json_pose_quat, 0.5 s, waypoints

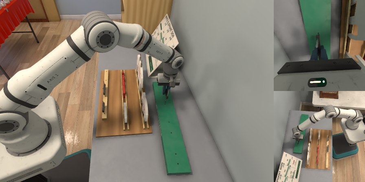R 721 19 84, 0 0 -100, -92 38 0, 9. Base. Camera 303 -446 732, 31 60 -73, 90 -43 3
{"arm": {"position": [0.721, 0.019, 0.084], "rotation": [0.001, 0.556, -0.831, -0.002], "gripper": 0.009}, "base": [0.000, 0.000, 0.000]}

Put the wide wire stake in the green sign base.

{"arm": {"position": [0.722, 0.018, 0.072], "gripper": 0.000}}
